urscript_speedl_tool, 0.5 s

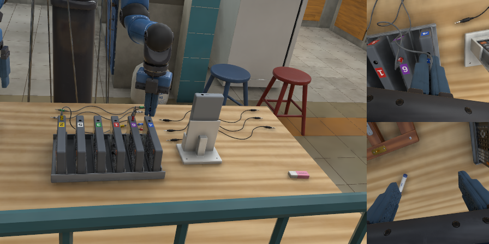R -416 441 878, 0 100 0, 100 0 10, 94. L -16 556 1045, 0 100 0, 99 0 -11, 6. Camera 685, 7 48 87, 99 -14 0

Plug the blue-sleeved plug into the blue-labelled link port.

speedl(in_tool([0.000, 0.000, 0.000, 0.00, 0.00, 0.00]), a=5) # right
rq_move(0) # right
speedl(in_tool([0.000, -0.001, 0.022, 0.00, 0.00, 0.00]), a=5) # left
rq_move(254) # left
